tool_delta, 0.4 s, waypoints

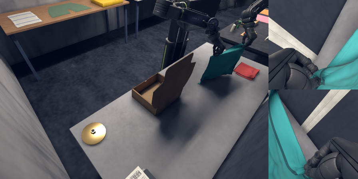R 537 524 839, 0 100 0, 86 0 -51, 0, tips 13 32 105, 20 36 104, 7 41 107, -9 36 47, -18 35 43. L 782 525 959, 0 100 0, -23 0 97, 0, tips 14 -35 103, 20 -45 105, 5 -44 104, -9 -36 47, -19 -35 43. Base. Camera 796, 1 71 70, 100 -1 0

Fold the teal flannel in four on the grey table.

R469558541500500511501t501517494i497495498m497490495r500500500l500500500 L480437541501500505500t500491496i498506498m500505498r500500500l500500500 B500500500
